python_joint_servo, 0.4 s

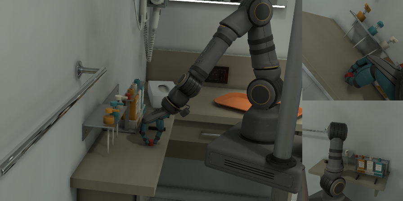R joints 2 9 52 137 -88 18 100, 323 274 19, 0 0 -100, 87 50 0, 10, tips 13 29 104, 18 53 105, 3 50 106. Torso joints 496. Base. Camera -360 1397 571, 50 -81 -30, -84 -54 5
arm.servo_j([0.030, 0.155, 0.914, 2.396, -1.529, 0.310, 1.745])
arm.gripper.move(0.010)
arm.move_thumb(0.013, 0.029, 0.104)
arm.move_index(0.018, 0.053, 0.105)
arm.move_middle(0.003, 0.050, 0.106)
torso.move(0.496)
base.move(0.000, 0.000, 0.000)

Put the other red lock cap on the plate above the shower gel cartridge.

arm.servo_j([0.084, -0.079, 0.862, 2.381, -0.540, 0.216, 0.781])
arm.gripper.move(0.000)
arm.move_thumb(0.013, 0.038, 0.101)
arm.move_index(0.018, 0.047, 0.103)
arm.move_middle(0.003, 0.045, 0.104)
